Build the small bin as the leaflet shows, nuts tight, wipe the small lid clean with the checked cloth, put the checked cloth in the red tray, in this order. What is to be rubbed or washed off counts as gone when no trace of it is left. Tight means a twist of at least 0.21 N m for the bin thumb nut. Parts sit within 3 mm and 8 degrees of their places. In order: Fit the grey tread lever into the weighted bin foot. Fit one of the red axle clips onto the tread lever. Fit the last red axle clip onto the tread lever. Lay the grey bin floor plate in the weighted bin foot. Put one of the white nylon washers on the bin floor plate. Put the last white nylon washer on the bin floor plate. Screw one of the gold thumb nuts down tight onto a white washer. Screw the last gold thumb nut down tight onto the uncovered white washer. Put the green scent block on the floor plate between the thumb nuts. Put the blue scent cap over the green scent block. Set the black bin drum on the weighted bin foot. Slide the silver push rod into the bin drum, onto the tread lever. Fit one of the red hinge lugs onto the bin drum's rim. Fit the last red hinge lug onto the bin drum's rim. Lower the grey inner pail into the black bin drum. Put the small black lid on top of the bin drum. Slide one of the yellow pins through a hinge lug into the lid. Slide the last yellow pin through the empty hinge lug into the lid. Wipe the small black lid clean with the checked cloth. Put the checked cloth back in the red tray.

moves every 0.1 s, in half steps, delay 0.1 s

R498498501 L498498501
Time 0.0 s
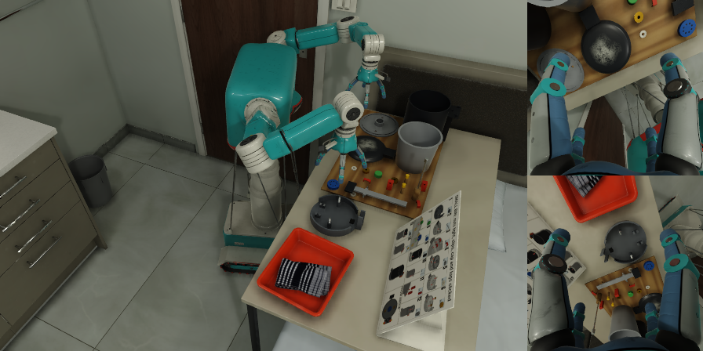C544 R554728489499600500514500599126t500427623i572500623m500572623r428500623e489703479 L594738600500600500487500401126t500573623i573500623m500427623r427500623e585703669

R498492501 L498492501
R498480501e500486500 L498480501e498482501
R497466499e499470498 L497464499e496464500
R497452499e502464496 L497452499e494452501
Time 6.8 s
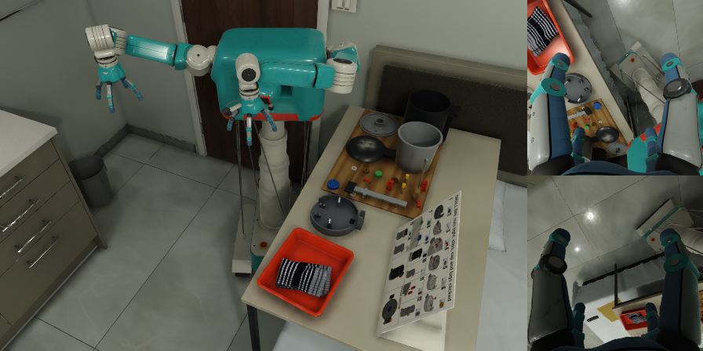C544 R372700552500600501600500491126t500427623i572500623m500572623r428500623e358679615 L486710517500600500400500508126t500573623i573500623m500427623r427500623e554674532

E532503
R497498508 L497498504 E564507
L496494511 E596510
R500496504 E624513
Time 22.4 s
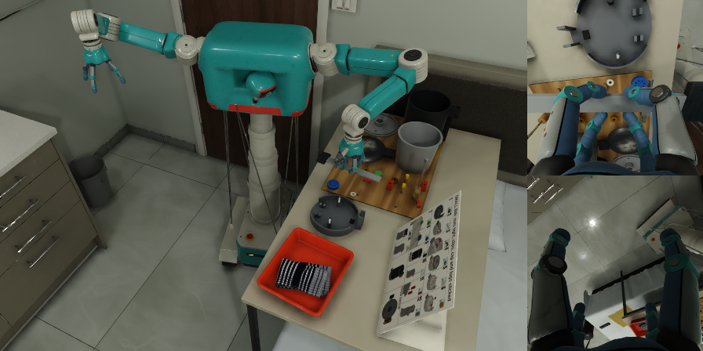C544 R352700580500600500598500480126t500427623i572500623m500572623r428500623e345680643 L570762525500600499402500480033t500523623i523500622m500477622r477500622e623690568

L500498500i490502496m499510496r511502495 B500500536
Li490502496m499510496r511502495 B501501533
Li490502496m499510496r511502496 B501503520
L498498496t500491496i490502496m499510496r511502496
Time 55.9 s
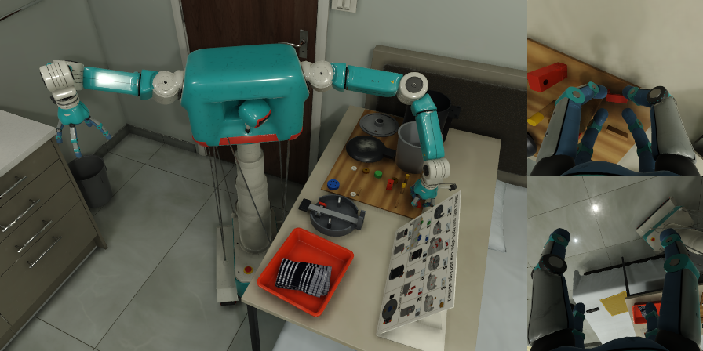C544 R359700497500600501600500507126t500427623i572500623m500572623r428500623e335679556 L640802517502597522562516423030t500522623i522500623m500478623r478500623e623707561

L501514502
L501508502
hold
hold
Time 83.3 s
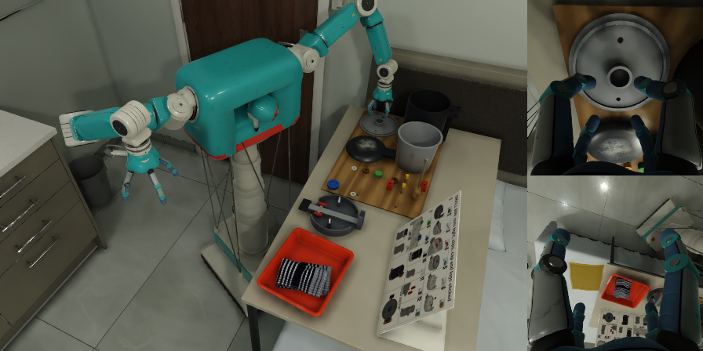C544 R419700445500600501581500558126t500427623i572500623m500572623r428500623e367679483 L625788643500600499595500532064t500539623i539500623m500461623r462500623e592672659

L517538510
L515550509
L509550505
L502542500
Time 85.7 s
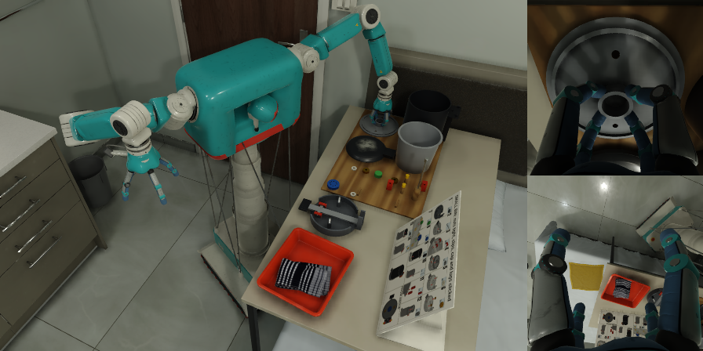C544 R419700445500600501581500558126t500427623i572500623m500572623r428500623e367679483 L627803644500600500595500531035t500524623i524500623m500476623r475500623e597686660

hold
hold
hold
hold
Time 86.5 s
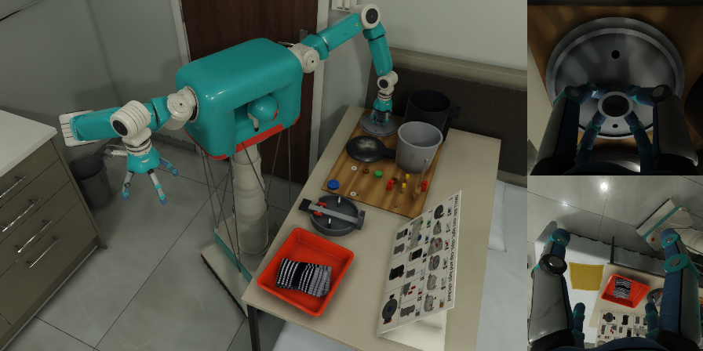C544 R419700445500600501581500558126t500427623i572500623m500572623r428500623e367679483 L628803644500600500595500531035t500524623i523500623m500476623r475500623e597686660

L498494500
L495468494
L490442483
L475442450
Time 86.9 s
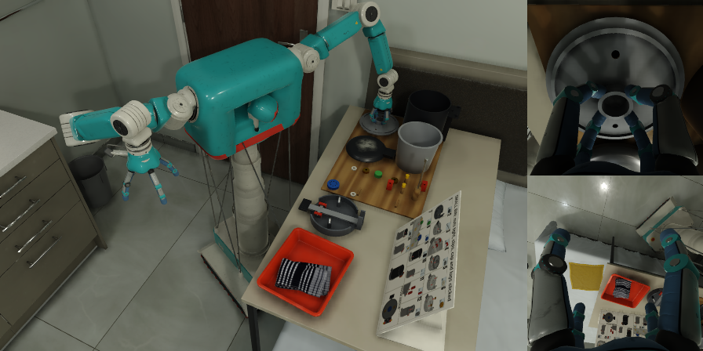C544 R419700445500600501581500558126t500427623i572500623m500572623r428500623e367679483 L627798643500600500595500531035t500524623i523500623m500476623r475500623e597683660

L460456419500500502500
L453466406
L451468406
L451468406
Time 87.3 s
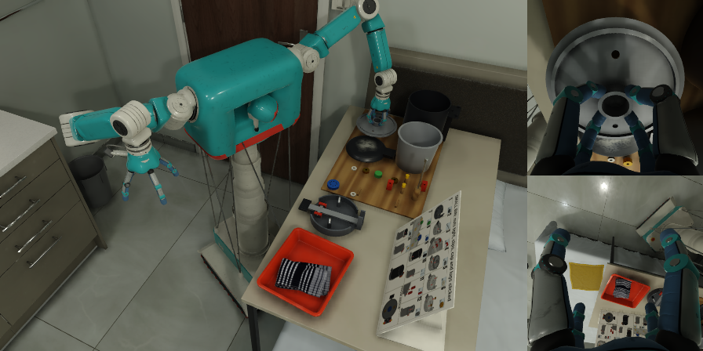C544 R419700445500600501581500558126t500427623i572500623m500572623r428500623e367679483 L618790626500600501595500531035t500524623i523500623m500476623r475500623e595677659

L451468404
L451470404
L451470404500498500500
L451470404
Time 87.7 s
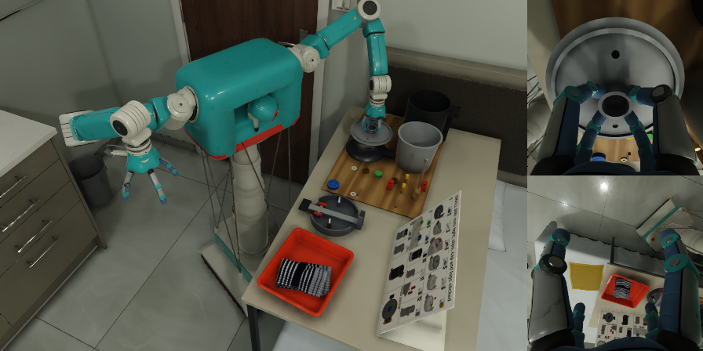C544 R419700445500600501581500558126t500427623i572500623m500572623r428500623e367679483 L608784605500600501595500531035t500524623i523500623m500476623r475500623e597680658

L451470404
L451472404
L451474404
L450474402e537584428
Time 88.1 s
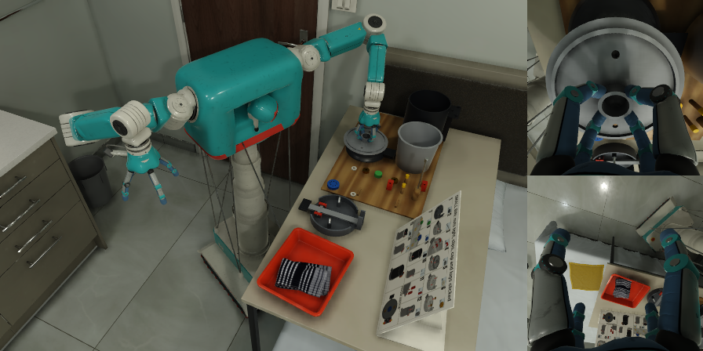C544 R419700445500600501581500558126t500427623i572500623m500572623r428500623e367679483 L597778584500600501595500532035t500524623i523500623m500476623r475500623e604696652

Re500498500 L449474404e534574410
L449474404e526566397
L449476404
L449476404
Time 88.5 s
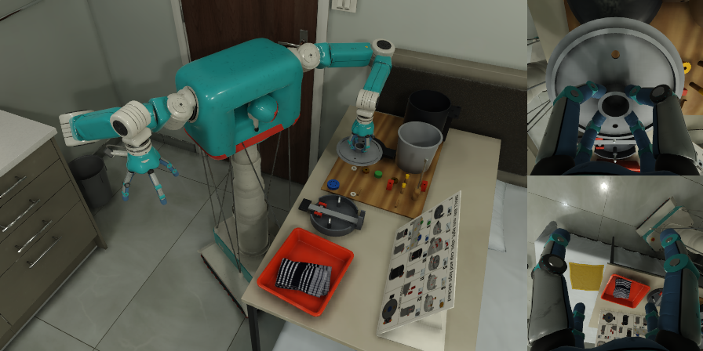C544 R419700445500600501581500558126t500427623i572500623m500572623r428500623e367679483 L587773563500600501595500532035t500524623i523500623m500476623r475500623e611713633

L449478404
L449482404
L448484402i476501488r524501488
L449488404498498500500
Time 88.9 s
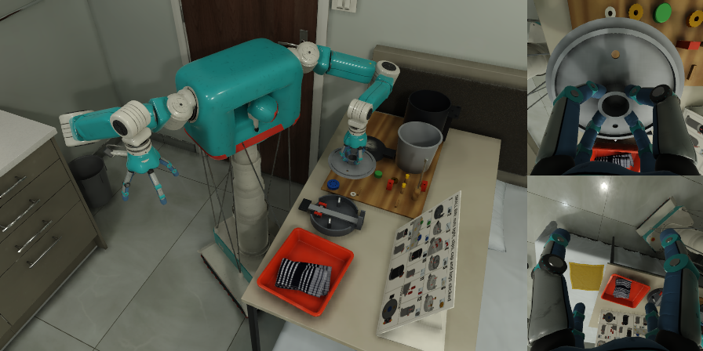C544 R419700445500600501581500558126t500427623i572500623m500572623r428500623e367679483 L576770542500600501595500532035t500524623i523500623m500476623r475500623e611722607

L449492404
L449500404
L451508404500500500500
L453530412
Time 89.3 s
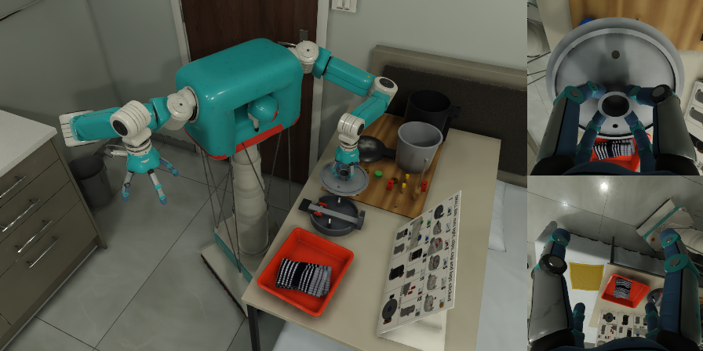C544 R419700445500600501581500558126t500427623i572500623m500572623r428500623e367679483 L565769520500600500594500533035t500524623i523500623m500476623r475500623e604725583

L459552426
L473568452
L488570479498498500500
L495544494
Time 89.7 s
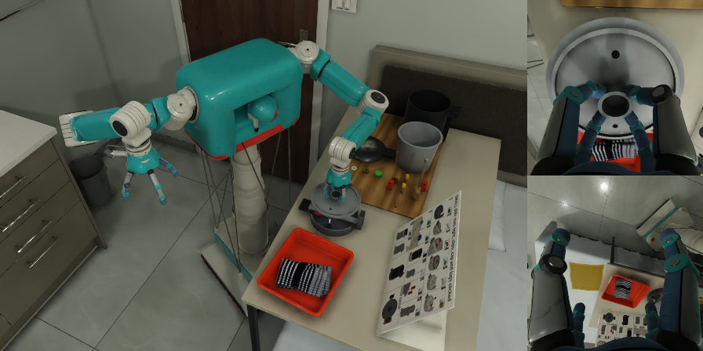C544 R419700445500600501581500558126t500427623i572500623m500572623r428500623e367679483 L558782506500600501594500533035t500524623i523500623m500476623r475500623e593730569

L498514500i476501488r524501488
Li476501488r524501488
Li476501488r524501488
L502498502i476501488r524501488
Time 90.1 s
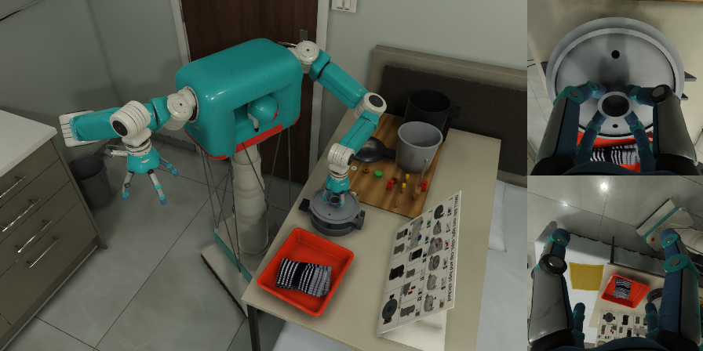C544 R419700445500600501581500558126t500427623i572500623m500572623r428500623e367679483 L557786506500600500594500534035t500524623i523500623m500476623r475500623e592733569

L503510506500500498500i476501488r524501488
L505520508500500496500i476501488r524501488
L503514506i476501488r524501488
Li476501488r524501488
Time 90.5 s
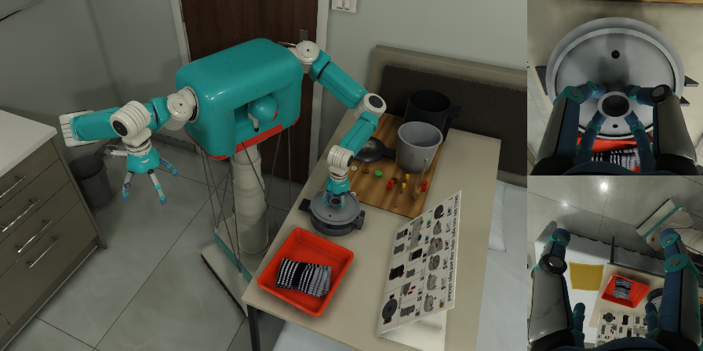C544 R419700445500600501581500558126t500427623i572500623m500572623r428500623e367679483 L558789507501600500594499534035t500524623i523500623m500476623r475500623e592734570

Li476501488r524501488
Li476501488r524501488
Li476501488r524501488
Li476502488r524502488
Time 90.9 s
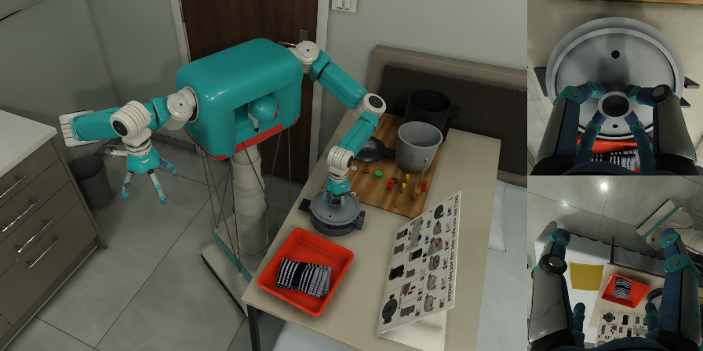C544 R419700445500600501581500558126t500427623i572500623m500572623r428500623e367679483 L558789507501600500594499534035t500524623i523500623m500476623r475500623e592734570

L500498500498500500500i476502488r524502488
L500502500i476502488r524502488
L498506502i476502488r524502488
L498508502i476502488r524502488
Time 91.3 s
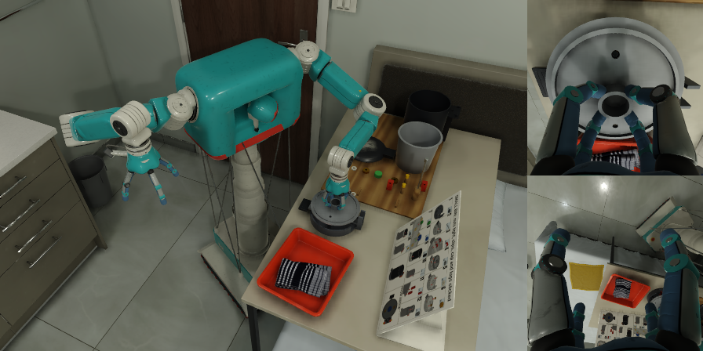C544 R419700445500600501581500558126t500427623i572500623m500572623r428500623e367679483 L558790507501600499594499534035t500524623i523500623m500476623r475500623e592734570

L500508500i476502488r524502488
L500504500i476502488r524502488
Li476502488r524502488
Li476502488r524502488
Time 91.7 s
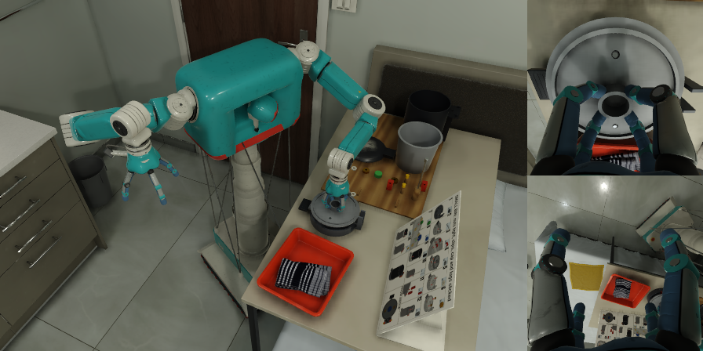C544 R419700445500600501581500558126t500427623i572500623m500572623r428500623e367679483 L558792507501600499594499534035t500524623i523500623m500476623r475500623e591735570

Li476502488r524502488
L498498502i476502488r524502488
L498506502i476502488r524502488
L498516500i476502488r524502488
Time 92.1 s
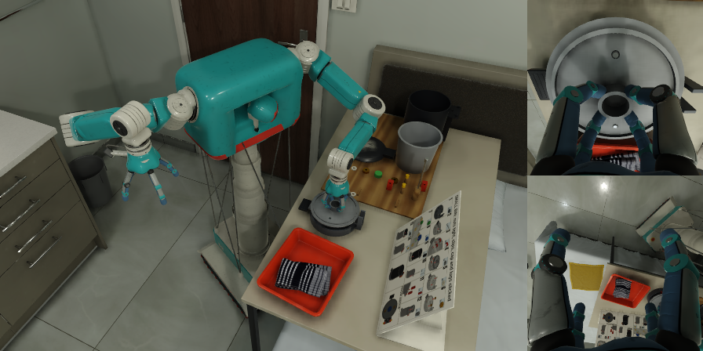C544 R419700445500600501581500558126t500427623i572500623m500572623r428500623e367679483 L558793507501600499594499534035t500524623i523500623m500476623r475500623e591735570

L500520500i476502489r524502488
L500518502i476502489r524502488
L500510502i476502489r524502488
Li476502488r524502488
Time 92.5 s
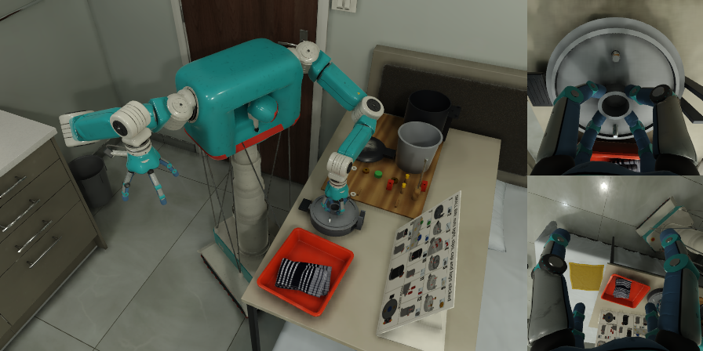C544 R419700445500600501581500558126t500427623i572500623m500572623r428500623e367679483 L558797507501600500594499534035t500524623i523500623m500476623r475500623e591737571

Li476502488r524502488
Li476502488r524502488
Lt500487495i482502492m500518492r518502492
Lt500496499i493501498m500507498r507501498
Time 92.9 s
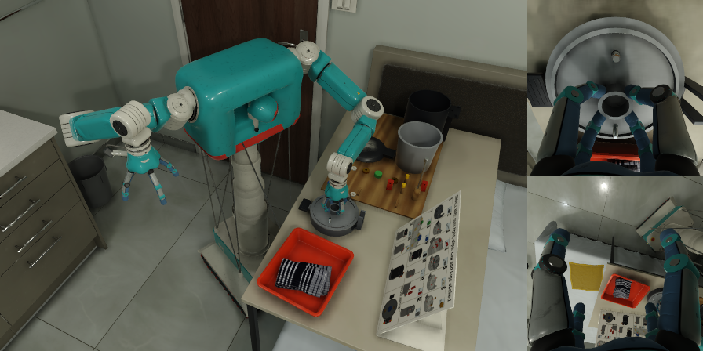C544 R419700445500600501581500558126t500427623i572500623m500572623r428500623e367679483 L558797507501600500594499534035t500524623i523500623m500476623r475500623e590738571

Lt500501500i501500500m500499500r499500500
Lt500502500i502500500m500498500r498500500
Lt500503500i503500500m500497500r497500500
Lt500504500i504500500m500496500r496500500
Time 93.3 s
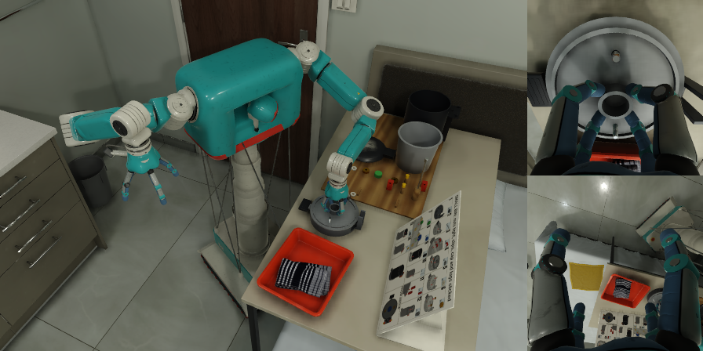C544 R419700445500600501581500558126t500427623i572500623m500572623r428500623e367679483 L558797507501600499594499534039t500527623i526500623m500474623r473500623e590738571

Lt500507500i508500500m500493500r493500500
Lr495500500
hold
Lt500501500i502500500
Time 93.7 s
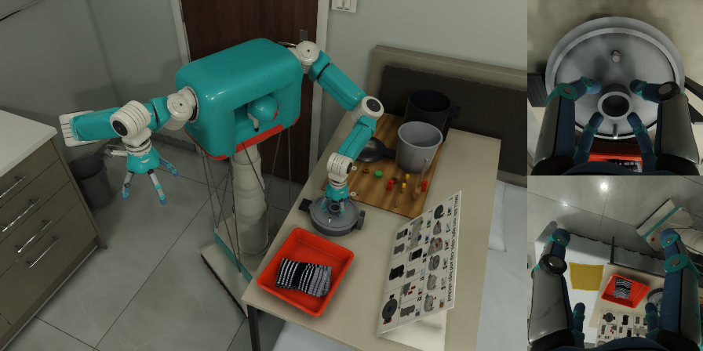C544 R419700445500600501581500558126t500427623i572500623m500572623r428500623e367679483 L558797507501600499594499534052t500533623i533500623m500468623r467500623e590738571

Lr499500500
L500484500
L500470502
L500462502
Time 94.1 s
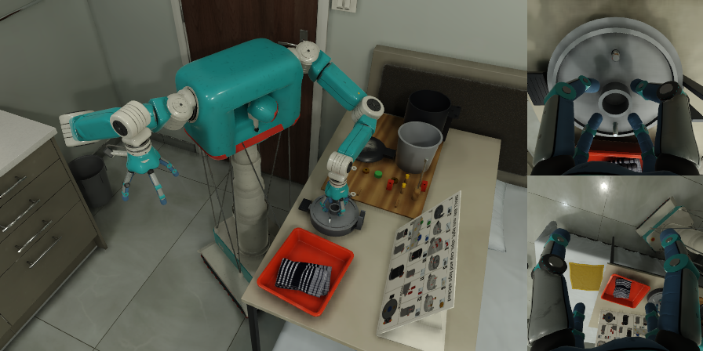C544 R419700445500600501581500558126t500427623i572500623m500572623r428500623e367679483 L558795507501600499594499534054t500534623i534500623m500467623r466500623e591737571

L498464502
L498476500
hold
hold
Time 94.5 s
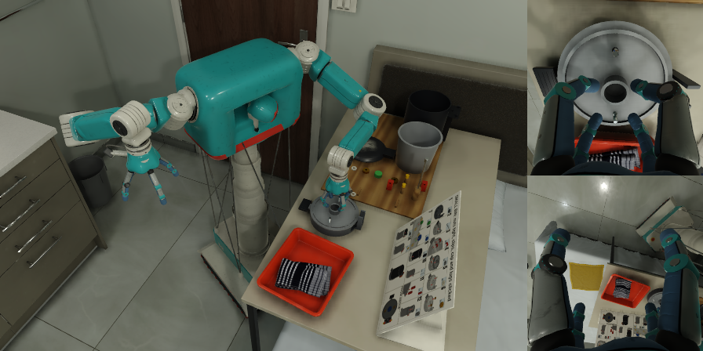C544 R419700445500600501581500558126t500427623i572500623m500572623r428500623e367679483 L558790507501600499594499534054t500534623i534500623m500467623r466500623e592734570

hold
L511490527t500495500i495500500m500505500r505500500
L523482554500502502500
L535486575t500495500i494500500
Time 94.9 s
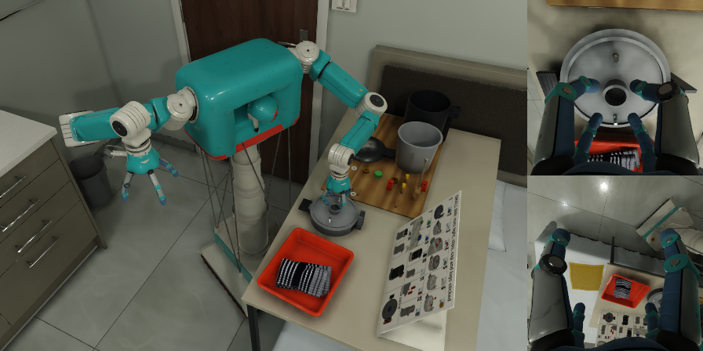C544 R419700445500600501581500558126t500427623i572500623m500572623r428500623e367679483 L560789510501600499594499533049t500531623i532500623m500468623r468500623e593734572

L539492589t500495500i494500500m500505500r505500500
L541498594t500496500m500505500r505500500
L541500594t500496499i493500498m500506499r506500499
L541502596t500499500i499500500m500502500r502500500
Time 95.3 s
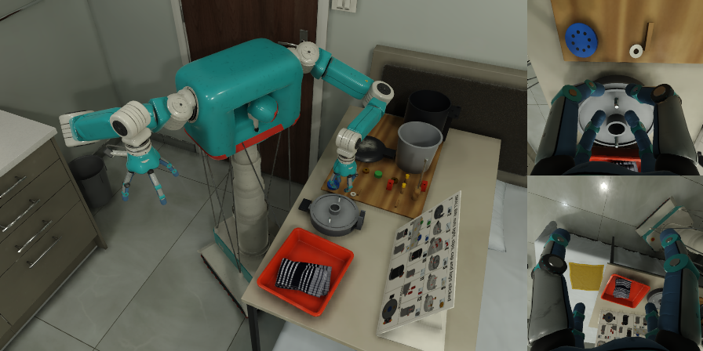C544 R419700445500600501581500558126t500427623i572500623m500572623r428500623e367679483 L568788529501600499594500533038t500526623i526500623m500474623r474500623e603733589

L541504594502502500500
L543508594e523470598
L543508594
L541510594
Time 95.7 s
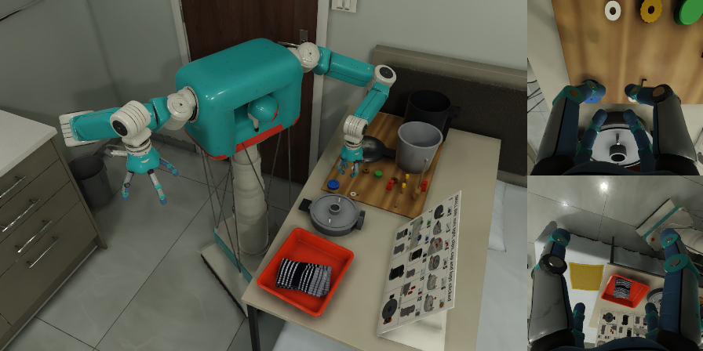C544 R419700445500600501581500558126t500427623i572500623m500572623r428500623e367679483 L578789550501600500595499532036t500525623i525500623m500475623r475500623e610729611

L539514591500502502500
L534520577
L526522560
L515514535
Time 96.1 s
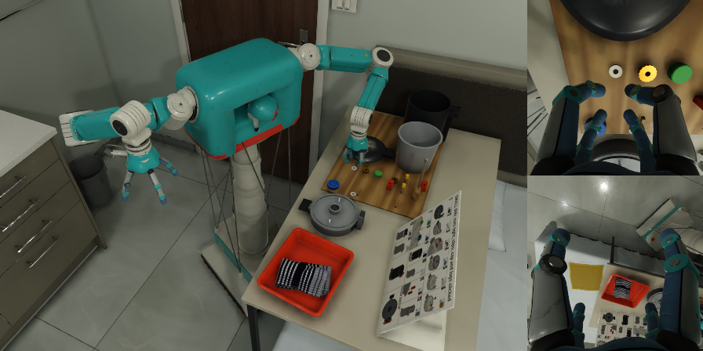C544 R419700445500600501581500558126t500427623i572500623m500572623r428500623e367679483 L585793568500600500595500531036t500525623i525500623m500475623r475500623e610721631

hold
hold
hold
L502516500
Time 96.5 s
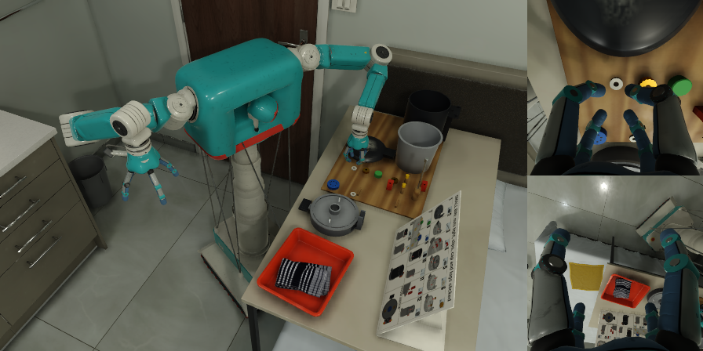C544 R419700445500600501581500558126t500427623i572500623m500572623r428500623e367679483 L587794571500600500595500531036t500525623i525500623m500475623r475500623e610719636

L502534502
L502540502
L500536502
L498530502
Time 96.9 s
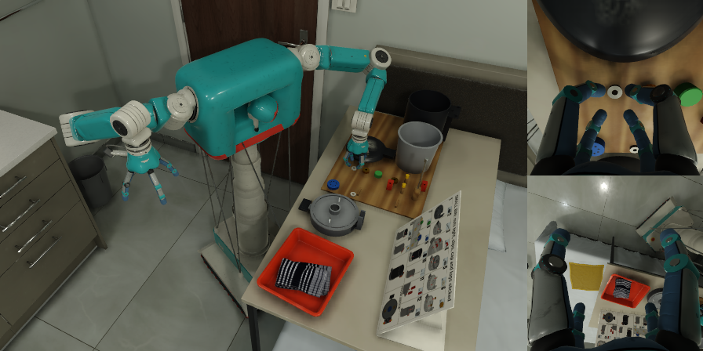C544 R419700445500600501581500558126t500427623i572500623m500572623r428500623e367679483 L587802571500600500595500531036t500525623i525500623m500475623r475500623e609723635

L500522500498500498500
L500512500
hold
hold
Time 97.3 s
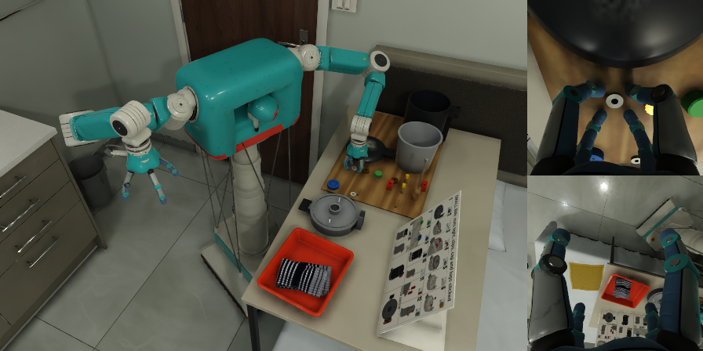C544 R419700445500600501581500558126t500427623i572500623m500572623r428500623e367679483 L587806571500600500595500531036t500525623i525500623m500475623r475500623e608726635

Lt500496500i495500500m500504500r504500500
Lt500495500
Lt500495500i494500500m500505500r505500500
Lt500495500i494500500m500505500r505500500
Lt500495500i494500500m500505500r505500500
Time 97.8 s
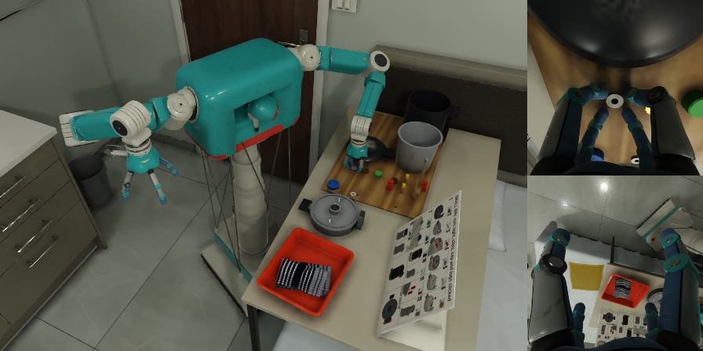C544 R419700445500600501581500558126t500427623i572500623m500572623r428500623e367679483 L587806571500600500595500531027t500520623i520500623m500479623r479500623e608726635

Lt500495500i494500500m500505500r505500500
Lt500495500i494500500m500505500r505500500
Lt500495500i494500500m500505500r505500500
Lt500495500i494500499m500505500r505500500
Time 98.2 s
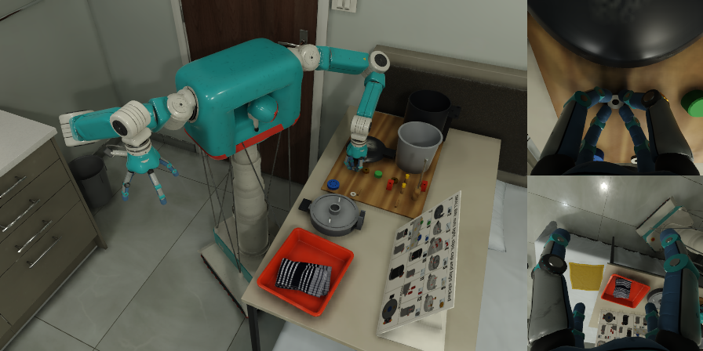C544 R419700445500600501581500558126t500427623i572500623m500572623r428500623e367679483 L587806571500600500595500531016t500514623i514500624m500485623r484500623e608726635

Lt500499499i497500498m500501499r502500499
Lt500497498i492500496m500506497r506500497
Lt500493497i488500494m500510495r511500495
Lt500493497i488500495m500511495r511500495
hold
Li488500494
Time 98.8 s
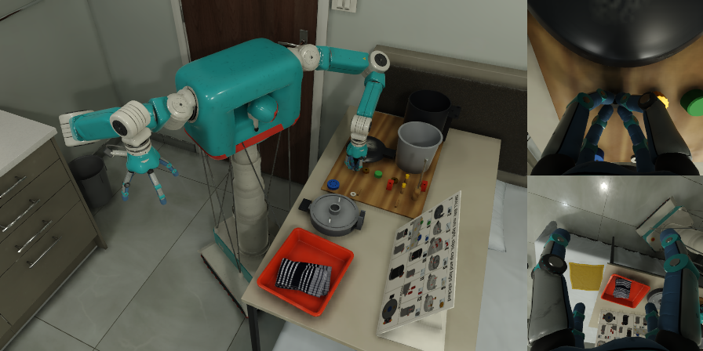C544 R419700445500600501581500558126t500427623i572500623m500572623r428500623e367679483 L587806571500600500595500531009t500510622i511500623m500487623r487500623e608726635

hold
hold
L495472492e507482491
L490446479e510478481
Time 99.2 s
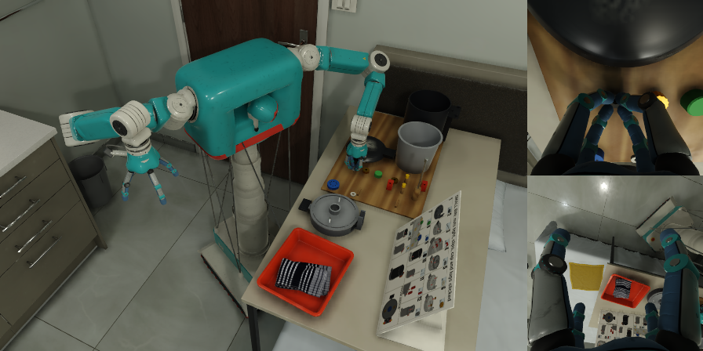C544 R419700445500600501581500558126t500427623i572500623m500572623r428500623e367679483 L587805571500600500595500531009t500510622i511500624m500488623r487500623e608726635

L477444448t500496498i491500495m500508496r508500496
L462456419
L457466406502498500500
L457472404i491500496
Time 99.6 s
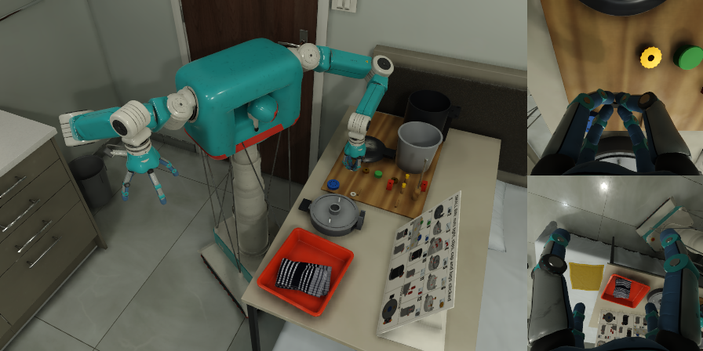C544 R419700445500600501581500558126t500427623i572500623m500572623r428500623e367679483 L581795558500600499595500531009t500510622i511500623m500488623r487500623e610726625

L455476404
L457478404
L457482404500498500500
L457486404t500498499i493500496m500504498r505500498e468508401
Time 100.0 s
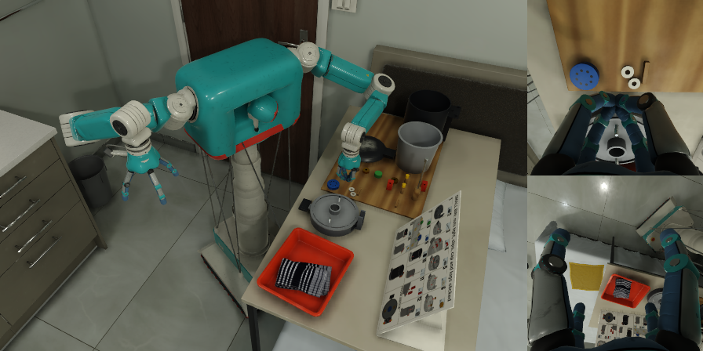C544 R419700445500600501581500558126t500427623i572500623m500572623r428500623e367679483 L572790536500600500595499532002t500508621i507500622m500492621r491500621e607733602

L460498417t500499502i497500501m500500502r501500502e468504415
L468506435
L483506466t500498502i496500501m500501502r502500502
L495500488t500495500i495500499m500504500r505500500
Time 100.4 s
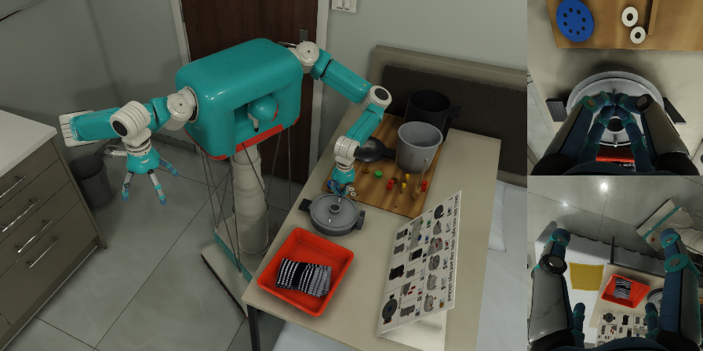C544 R419700445500600501581500558126t500427623i572500623m500572623r428500623e367679483 L564791520500600501594499533003t500508624i508500624m500491623r491500623e600735583

Lm500505500r506500500
Lt500496498i494500497m500503498r504500498
L500496502500502500500t500494497i490500495m500507497r508500496
L512490519500516500500t500498497i495500496m500503497r503500496
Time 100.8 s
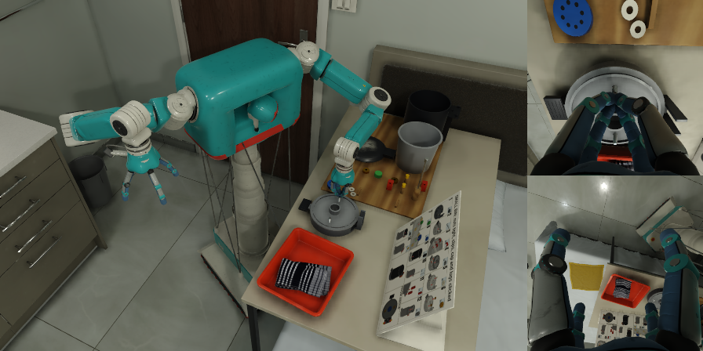C544 R419700445500600501581500558126t500427623i572500623m500572623r428500623e367679483 L564791519500600500595499533001t500507625i507500625m500492624r492500625e599735582

L526482542500534500500t500508499i506500498m500493499r493500499
L541490566500546500500t500517499i516500498m500485499r485500499
L550506582498550500500t500517500i517500499m500484500r484500500
L545522576498548500500
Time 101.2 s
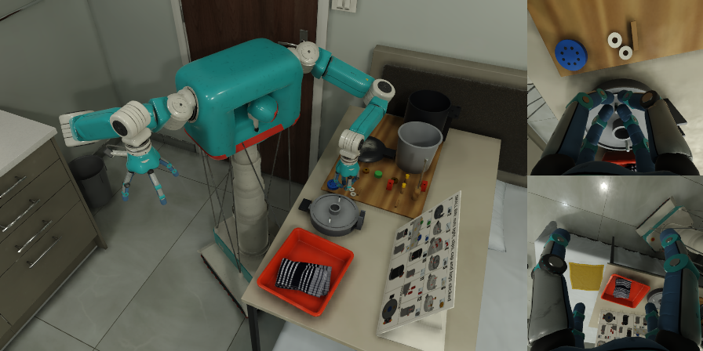C544 R419700445500600501581500558126t500427623i572500623m500572623r428500623e367679483 L571789529501600500600499507019t500517623i514500623m500485622r485500623e604732590

L536534559500544500500
L521526534500530500500
L507508513500512500500
hold
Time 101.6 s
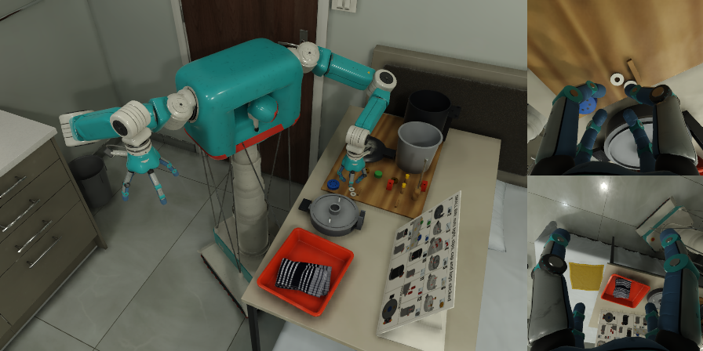C544 R419700445500600501581500558126t500427623i572500623m500572623r428500623e367679483 L578795540500600499598500480036t500525624i524500623m500476623r476500623e609730604

hold
L504512500t500496500i498500500m500502500r503500500
L508526501t500494500i495500500m500505500r505500500
L510532503t500494500r505500500
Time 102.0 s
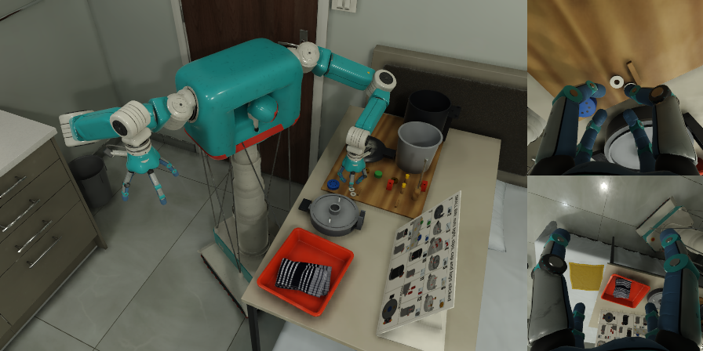C544 R419700445500600501581500558126t500427623i572500623m500572623r428500623e367679483 L578797540500600500598500480033t500523624i524500623m500476623r476500623e608730604

L510530503t500494500i495500500m500505500r506500500
L504518504t500494500i495500500m500505500r506500500
L500506500t500494500i495500500m500505500r506500500
L500506500t500494500i495500500m500505500r506500500
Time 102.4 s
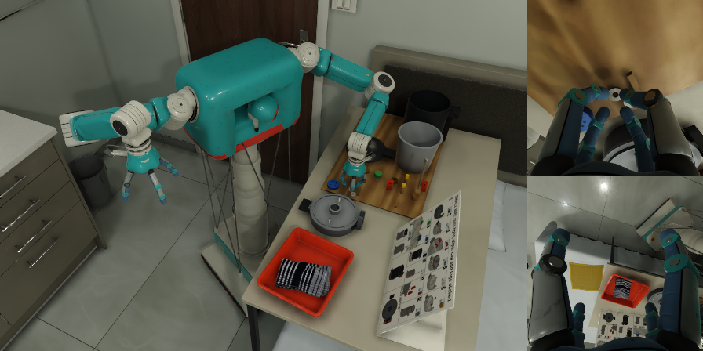C544 R419700445500600501581500558126t500427623i572500623m500572623r428500623e367679483 L580802541500600500598500480020t500516624i518500623m500482623r483500624e608733605

L500512500t500494500i495500500m500505500r506500500
L500514500t500494500i495500500m500505500r506500500
L498514502t500494500i495500500m500506500r506500500
L495508513t500494500i494500500m500506500r506500500
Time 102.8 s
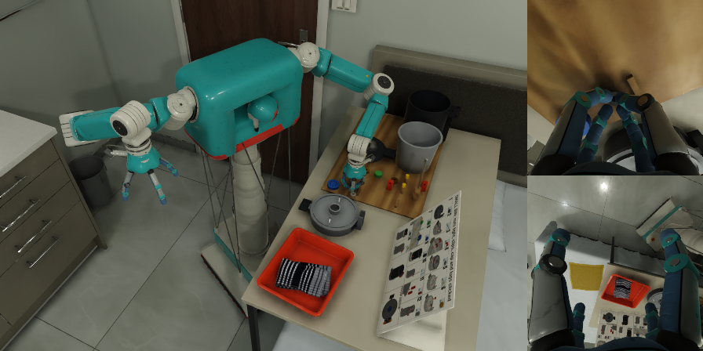C544 R419700445500600501581500558126t500427623i572500623m500572623r428500623e367679483 L580805540500600500598500480007t500508624i513500623m500487623r489500624e607734605

L490504523t500495500i494500500m500506500r506500500
L491504527i494500499m500506499r506500499
L491506527i493500499m500506499r502500499
L489506529t500491495i488500494m500511494r513500493
